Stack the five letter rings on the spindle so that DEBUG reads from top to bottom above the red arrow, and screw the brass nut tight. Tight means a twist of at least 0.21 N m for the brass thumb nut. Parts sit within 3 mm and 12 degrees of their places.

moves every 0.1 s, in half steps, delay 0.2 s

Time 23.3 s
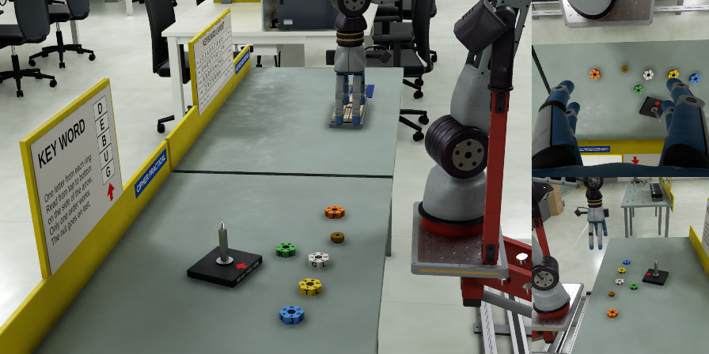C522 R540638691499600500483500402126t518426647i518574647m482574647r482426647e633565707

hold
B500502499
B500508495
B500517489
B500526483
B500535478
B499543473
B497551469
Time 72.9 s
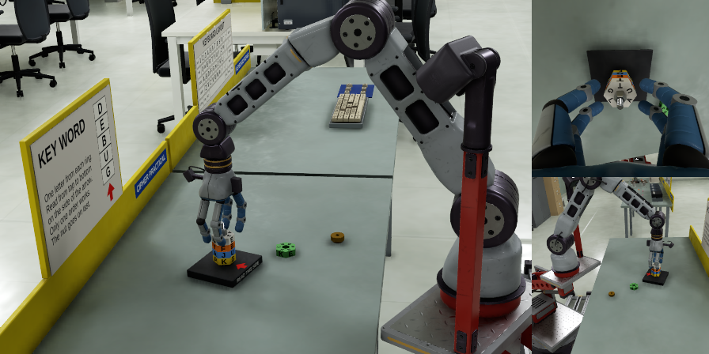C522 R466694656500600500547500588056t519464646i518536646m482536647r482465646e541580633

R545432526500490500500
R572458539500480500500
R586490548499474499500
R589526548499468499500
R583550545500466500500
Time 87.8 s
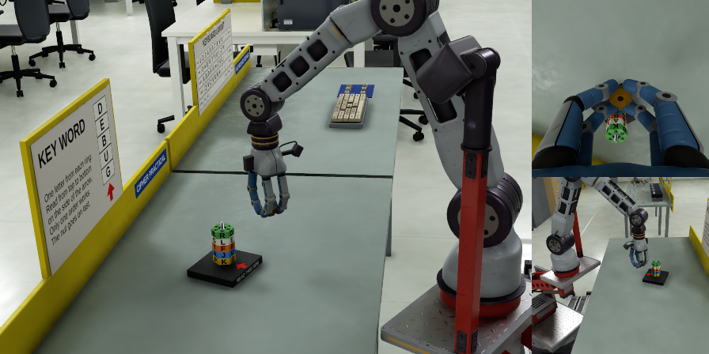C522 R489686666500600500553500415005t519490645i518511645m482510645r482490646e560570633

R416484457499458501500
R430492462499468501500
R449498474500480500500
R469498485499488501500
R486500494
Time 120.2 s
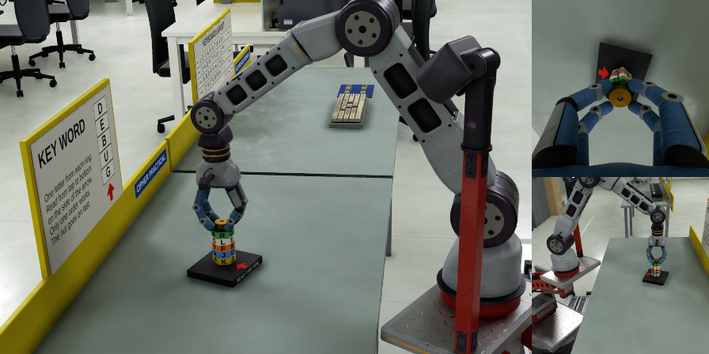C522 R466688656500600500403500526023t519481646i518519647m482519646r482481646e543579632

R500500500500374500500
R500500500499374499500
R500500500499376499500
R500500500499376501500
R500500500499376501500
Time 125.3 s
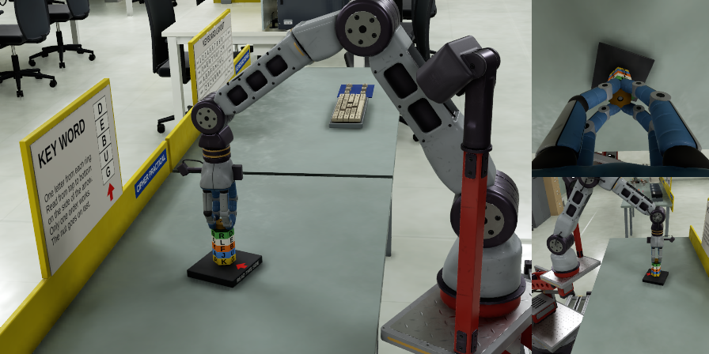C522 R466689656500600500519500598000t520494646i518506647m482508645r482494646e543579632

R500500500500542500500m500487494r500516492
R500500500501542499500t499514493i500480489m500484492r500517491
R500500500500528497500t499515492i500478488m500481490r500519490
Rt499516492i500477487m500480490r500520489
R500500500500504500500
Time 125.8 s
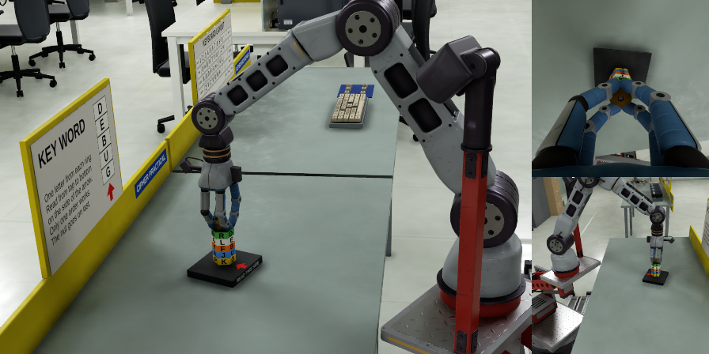C522 R466689656500600500542500591000t520494646i518506647m482509645r482494646e543578632

hold
hold
hold
R501500501499514499500
R501500501499524499500
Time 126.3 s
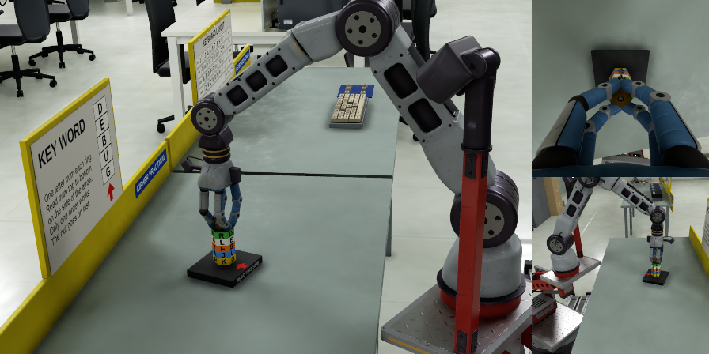C522 R466689656500600500546500589000t520494646i518506647m482509645r482495646e543579632

R500500500500520500500
hold
hold
R500500500499498499500t499515492m500481491
R500500500499492499500t499504496i500490493m500492495r500507494
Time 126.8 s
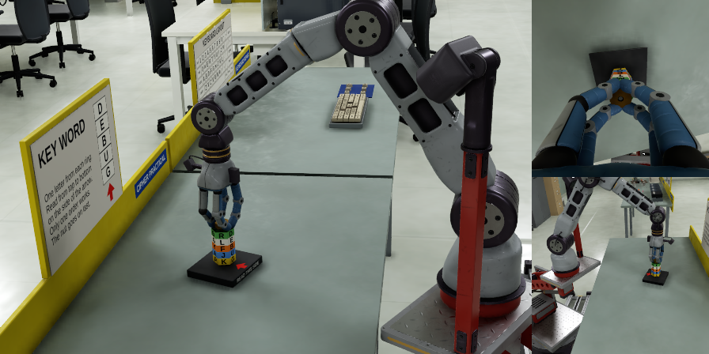C522 R466689656500600500555500584000t520494646i518505646m482509645r482496645e543579632

R500500500500490500500t499484501i500514500m500512501r500485501
R500500500500492500500t499472501i500530500m500527502r500469501
R500498500500496500500t499472501i500534501m500530502r500467501
R500498500t499476500i500533500r500469501
R500492500t499491500i500513500m500509500r500488500
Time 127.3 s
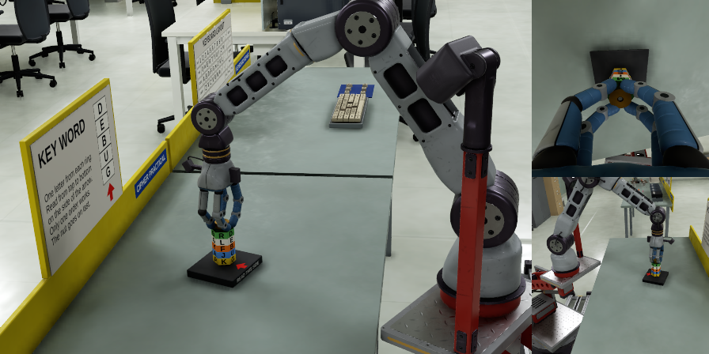C522 R466689656500600500549500587015t519482646i518513645m482518646r482487645e543579632

R500482500t500498500i500502500r500498500
R500464500
R500448500i500497500
R500428500
R499420501r500501500
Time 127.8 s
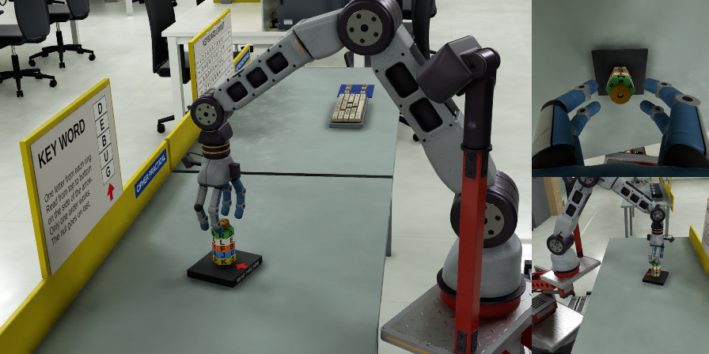C522 R466685656500600500548500587062t519462647i518540647m482538647r482461647e545578632

R499422501
R500436500
R500456500
R500472500
R500490500
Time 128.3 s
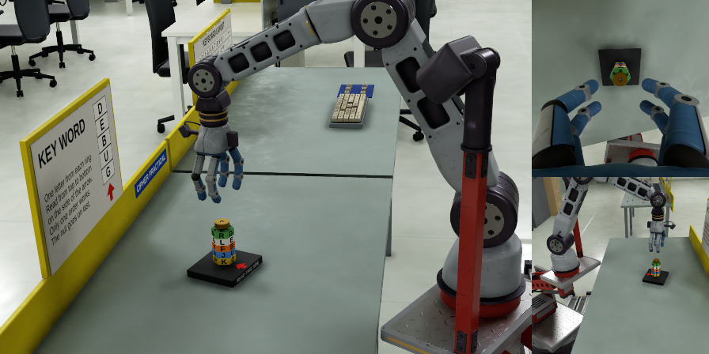C522 R466667656500600500549500587061t519462647i518538646m482538647r482462647e551574630

R500496500
hold
hold
hold
hold
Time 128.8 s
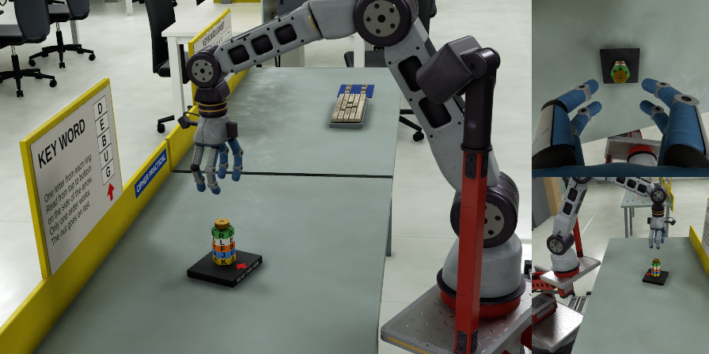C522 R466664656500600500549500587061t519462647i518538646m482538647r482462647e552574629

hold
hold
hold
hold
hold
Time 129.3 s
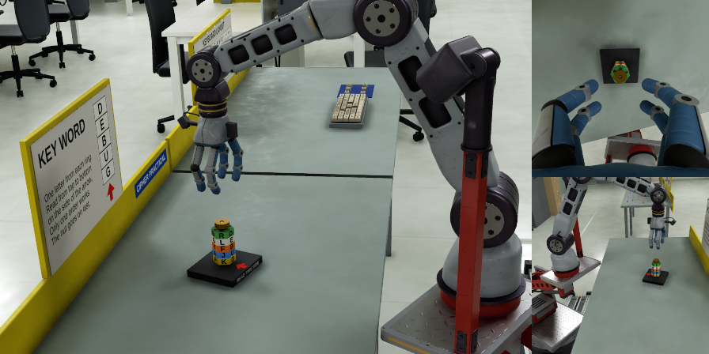C522 R466664656500600500549500587061t519462647i518538646m482538647r482462647e551574629

hold
hold
hold
hold
hold
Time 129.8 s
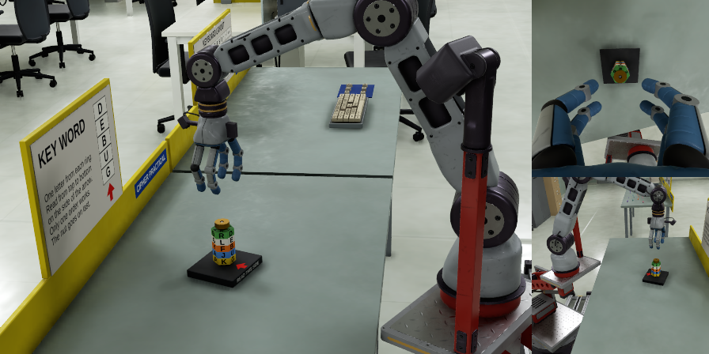C522 R466664656500600500549500587061t519462647i518538646m482538647r482462647e551574629

done
